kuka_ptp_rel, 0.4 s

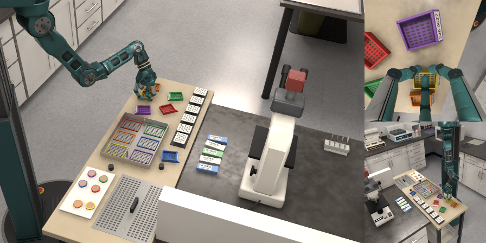R joints -28 23 82 -40 -96 -107, 501 139 915, 0 -1 -100, -60 80 0, 18, tips 0 -17 153, 15 9 152, -15 8 152. Torso joints 775. Base. Camera 240 -1376 2136, 22 72 -66, 97 -22 8

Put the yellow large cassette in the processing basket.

PTP_REL {A1 0.01, A2 -0.12, A3 -0.90, A4 0.07, A5 0.78, A6 0.65}
GRIP(0.0)
SET_thumb({thumb_x 0.0, thumb_y 6.0, thumb_z 0.1})
SET_index({index_x -4.2, index_y -2.4, index_z 0.1})
SET_middle({middle_x 4.2, middle_y -2.3, middle_z 0.1})
